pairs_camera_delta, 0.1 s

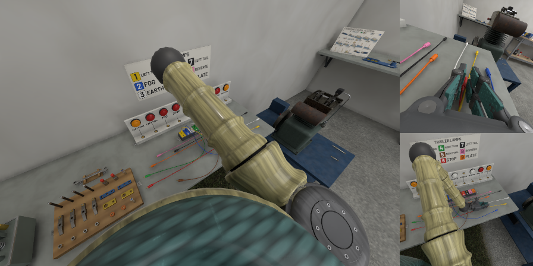R 261 -6 949, 78 -17 61, 56 62 -55, 12. Base. Head -26 49. Camera 745, 0 -66 -75

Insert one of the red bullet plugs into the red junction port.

position x=-1 y=+1 z=+1 rotation rx=-0.1 ry=-0.2 rz=+0.3 grip=-12 | head pan=+0.1 tilt=+0.0
